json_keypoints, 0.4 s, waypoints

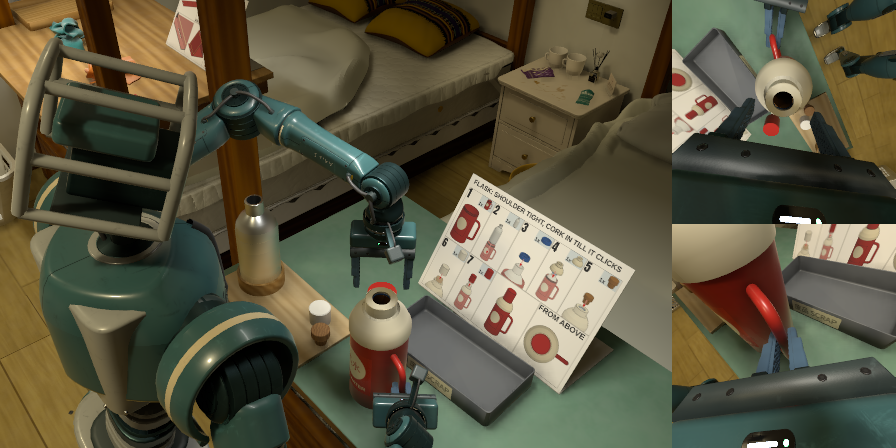R 404 -185 108, 58 64 -50, 75 -67 0, 12. L 428 -92 310, 0 -1 -100, -72 69 -1, 78. Base. Camera -194 -727 1156, 49 60 -63, 77 -63 0
{"right": {"points": [335.3, -262.1, 169.0, 392.3, -174.1, 108.4, 416.5, -195.6, 108.5]}, "left": {"points": [427.6, -89.9, 430.0, 392.2, -57.7, 309.5, 463.3, -125.7, 310.6]}, "base": [0.0, 0.0, 0.000]}

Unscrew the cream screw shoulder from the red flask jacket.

{"right": {"points": [335.1, -261.8, 169.1, 397.0, -178.3, 108.3, 411.9, -191.6, 108.4]}, "left": {"points": [428.7, -89.5, 376.3, 407.5, -71.1, 256.0, 450.1, -111.1, 256.6]}, "base": [0.0, 0.1, 0.000]}
